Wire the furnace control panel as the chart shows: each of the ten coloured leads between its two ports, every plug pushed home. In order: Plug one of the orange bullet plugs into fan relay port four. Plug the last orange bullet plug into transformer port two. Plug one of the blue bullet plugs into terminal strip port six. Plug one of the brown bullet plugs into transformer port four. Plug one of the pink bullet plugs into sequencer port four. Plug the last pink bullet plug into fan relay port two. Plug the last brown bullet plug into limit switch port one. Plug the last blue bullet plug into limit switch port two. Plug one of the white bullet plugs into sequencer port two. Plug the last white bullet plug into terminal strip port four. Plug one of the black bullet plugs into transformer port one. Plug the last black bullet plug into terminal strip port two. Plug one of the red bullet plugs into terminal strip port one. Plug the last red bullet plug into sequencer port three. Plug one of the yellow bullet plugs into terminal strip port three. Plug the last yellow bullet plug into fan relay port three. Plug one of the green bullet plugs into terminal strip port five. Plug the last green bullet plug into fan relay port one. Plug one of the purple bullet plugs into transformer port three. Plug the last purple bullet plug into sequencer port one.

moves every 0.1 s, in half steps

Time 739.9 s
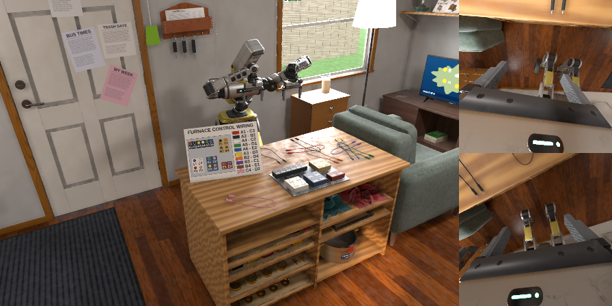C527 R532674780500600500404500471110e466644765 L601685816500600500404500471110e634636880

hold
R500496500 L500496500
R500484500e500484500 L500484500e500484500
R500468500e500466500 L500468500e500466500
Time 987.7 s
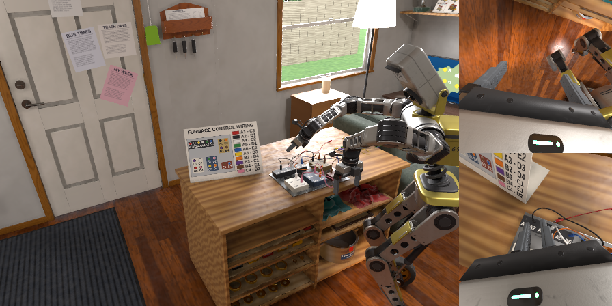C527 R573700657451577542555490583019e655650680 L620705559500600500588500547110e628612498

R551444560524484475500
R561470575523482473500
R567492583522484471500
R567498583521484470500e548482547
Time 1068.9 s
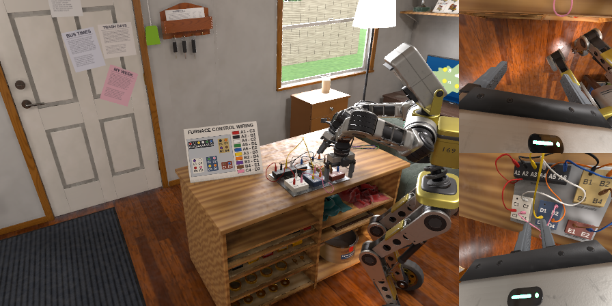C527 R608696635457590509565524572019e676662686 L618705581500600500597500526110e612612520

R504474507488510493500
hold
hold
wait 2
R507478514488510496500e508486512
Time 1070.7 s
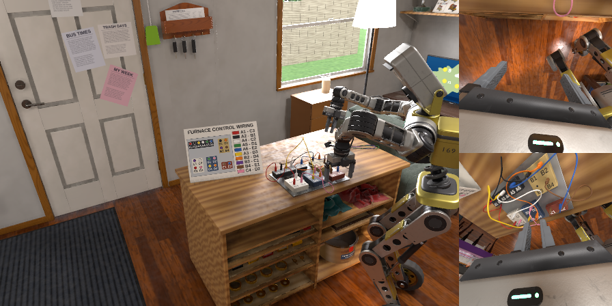C527 R628685669472592473595530506019e707664705 L618705581500600500597500526110e612612520

R537502564477530494500
R537500567478532495500
R540500567478532495500
R540500567481532496500
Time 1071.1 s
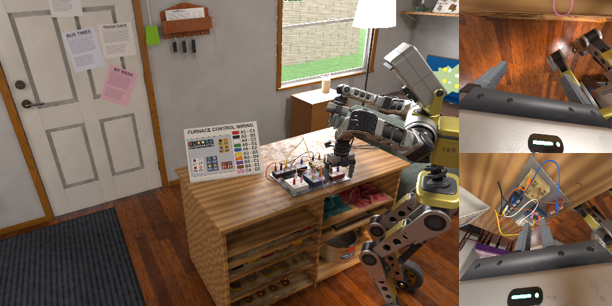C527 R636685684468588464594525478019e722663709 L618705581500600500597500526110e612611520

R540500567481534496500
R538500568481534496500
R539500570482534498500
R542500571483534499500
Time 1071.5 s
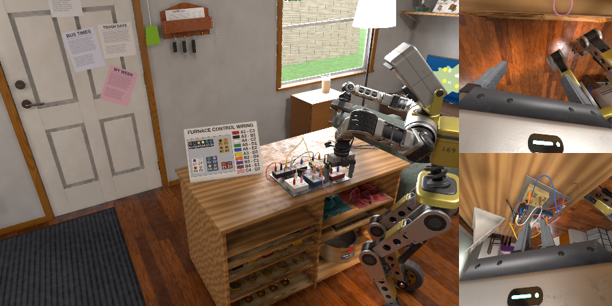C527 R645685700460583460585516449019e735661709 L618705581500600500597500526110e612611520

R543500572486536500500
R542502575486536500500
R542502575486536500500
R545500576487536502500
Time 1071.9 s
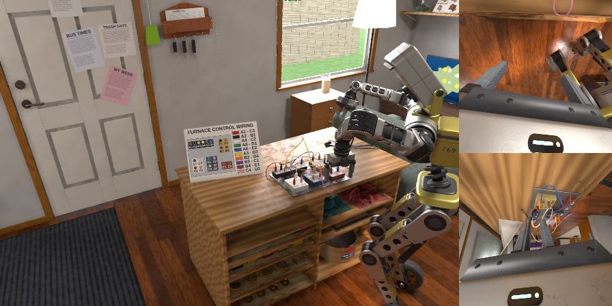C527 R654686717450578463568509427019e746657708 L618705581500600500597500526110e612611520

R546502577489536502500
R546514577491538504500
R541528573491538504500
R535552561492538506500
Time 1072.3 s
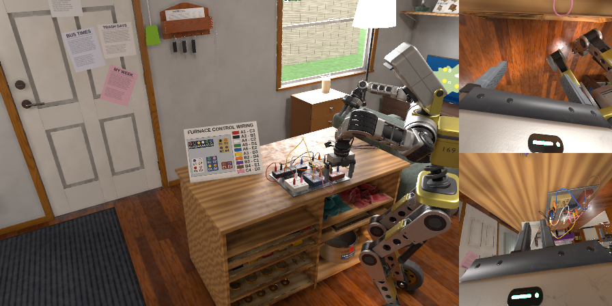C527 R664688733439574473544504410019e756652706 L618705581500600500597500526110e612611520

R526576547493538507538
R518594531494538506500
R510602519496536508500
R506606513497536509500
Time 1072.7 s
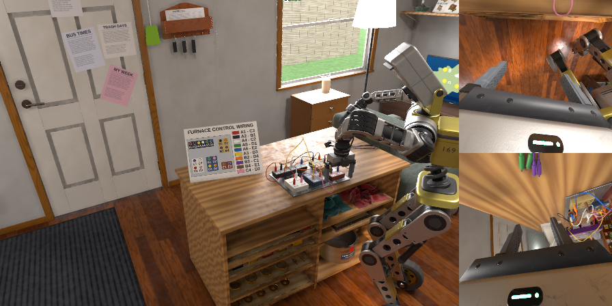C527 R668707741429569488518501402057e761649704 L618705581500600500597500526110e612611520

R508606512498536511500
R507592507498528508500
R503572505499520506500
R501546504
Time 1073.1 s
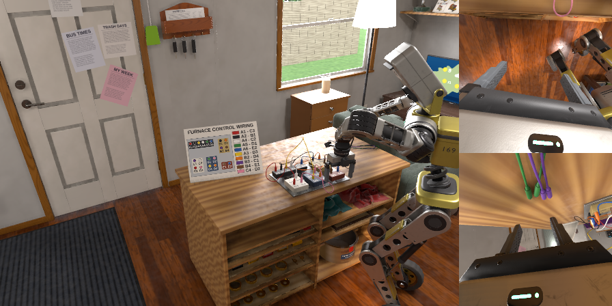C527 R669727742424565502497499400057e760654704 L618705581500600500597500526110e612611520

R500528500501504502500
R500512500
R500504500
hold
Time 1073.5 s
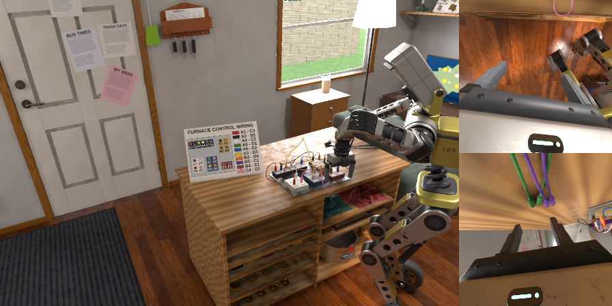C527 R669731743423564504495500400057e759656704 L618705581500600500597500526110e612611520

hold
R507508500500502500460
R513516501500504500460
R514524500500504500464
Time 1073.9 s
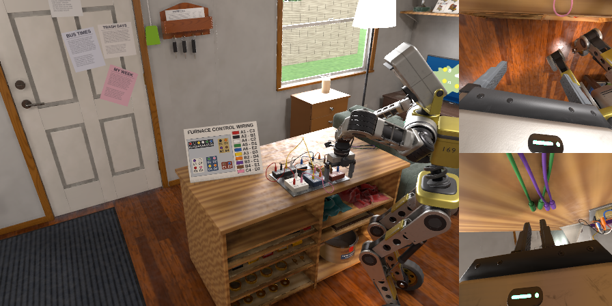C527 R671733743423564505493500400017e760656704 L618705581500600500597500526110e612611520

R514528500500504500500
R516534499500504500500
R514534500500504500500
R509528499
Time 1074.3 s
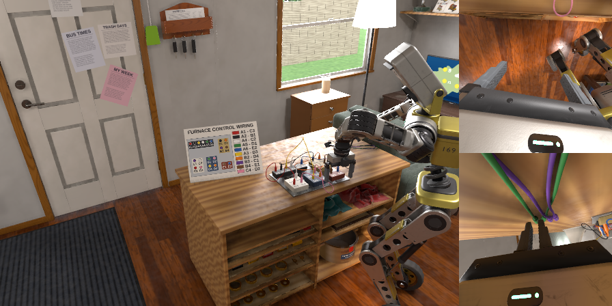C527 R674739743424564507491499400013e760659703 L618705581500600500597500526110e612611520

R504518499502502499500
R502512499e504514495
Re506514494
hold
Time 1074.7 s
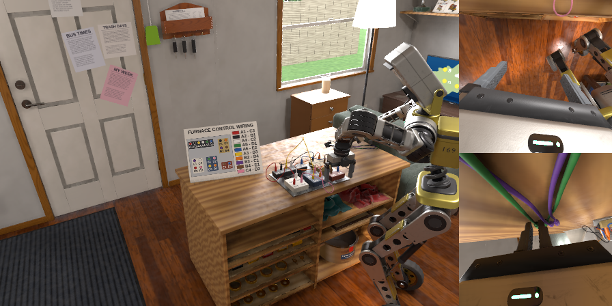C527 R674742743424564508490500401013e760662702 L618705581500600500597500526110e612611520

hold
hold
R500500500500500500487
hold
hold
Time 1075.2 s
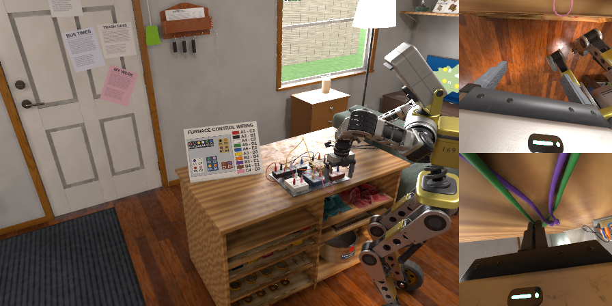C527 R674742743424564508490500401003e760662702 L618705581500600500597500526110e612611520

hold
R499500510
R497498528
R498500533
